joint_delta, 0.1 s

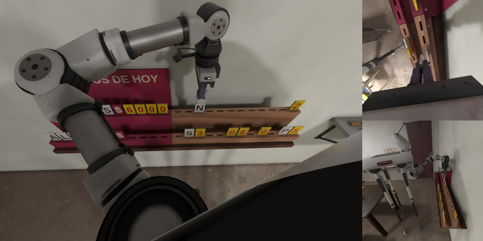R joints -25 110 73 114 64 96 18, 563 -247 1089, -1 -1 -100, 93 -37 0, 5. Torso joints 642. Base. Head -23 52. Camera 239 -29 1426, 56 -24 -79, -39 -92 0

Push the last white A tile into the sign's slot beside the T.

R412475482541507512546495 B500500500 E500500
